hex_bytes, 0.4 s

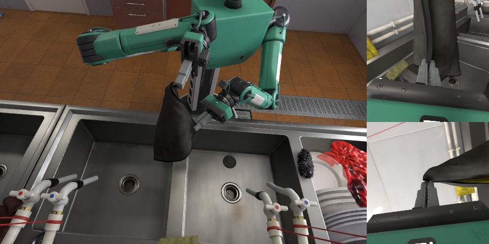R 5 361 360, -33 15 -93, 9 99 13, 2. L 64 580 374, -75 26 -61, -54 30 78, 3. Camera 1089, 3 83 56, 100 -4 0

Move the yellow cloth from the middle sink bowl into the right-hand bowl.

8438268077DC7E17B4FEF80581C7FA7F47E77F6FFB
